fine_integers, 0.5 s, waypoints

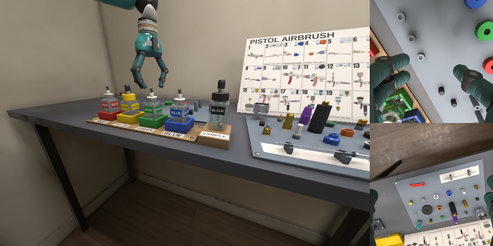R 352 -119 260, 0 0 -100, 0 100 0, 126, tips 0 -75 146, 12 74 147, -12 74 147. L 482 407 102, -1 0 -100, 97 -24 -1, 52, tips 0 35 146, 12 -34 147, -12 -34 147. Base. Head 34 20. Camera 169 52 122, 77 53 -35, 56 -83 0
35198,-11891,25996,0,31408,-2,12610,0,-7488,14559,1151,7362,14674,-1151,7362,14675,48179,40709,10202,-24653,-19346,183,5206,0,3542,14572,1151,-3376,14686,-1152,-3371,14659,0,0,0,5993,3530

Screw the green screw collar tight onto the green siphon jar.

35227,-11889,25954,1,31419,5,12610,0,-7487,14560,1152,7360,14675,-1151,7360,14675,57166,42374,6029,-12253,-28913,64,5223,0,3554,14568,1151,-3389,14679,-1152,-3355,14634,8,13,2,5988,3530
